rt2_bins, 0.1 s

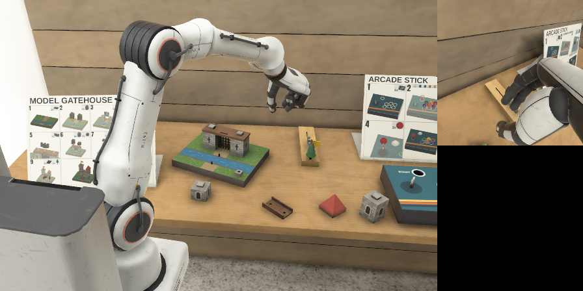R 698 -298 204, 26 18 -95, 61 -80 1, 31, tips 21 39 177, 33 92 178, 9 91 178, -14 57 94, -30 56 84. Base. Camera -521 -351 794, 83 18 -53, 21 -98 -1

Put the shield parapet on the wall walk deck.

0 130 121 128 126 130 123 225 129 136 126 127 123 127 128 123 127 128 128 126 128 128 127 128 128 128
